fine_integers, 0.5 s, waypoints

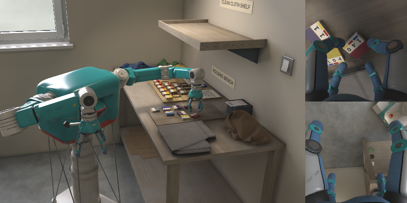R 419 -318 956, 0 1 -100, 0 100 1, 126, tips 0 -73 123, 72 0 123, 0 72 123, -72 0 123. L 483 461 866, 0 0 -100, 23 97 0, 54, tips 0 34 123, 33 0 123, 0 -33 123, -33 0 123. Base. Camera 1274 -1111 1623, -53 76 -38, 82 58 1
41883,-31759,95614,10,31385,157,12610,0,-7257,12321,7239,0,12327,0,7238,12328,-7238,0,12328,48268,46140,86631,3559,31174,34,5368,0,3368,12297,3346,0,12313,0,-3339,12291,-3328,0,12289,0,0,0

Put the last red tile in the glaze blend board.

41857,-31747,95624,7,31383,161,12610,0,-7253,12323,7235,0,12329,0,7235,12329,-7235,0,12329,48763,45811,86017,3448,31152,-69,5378,0,3348,12302,3286,0,12309,0,-3304,12286,-3293,0,12283,0,1,-2
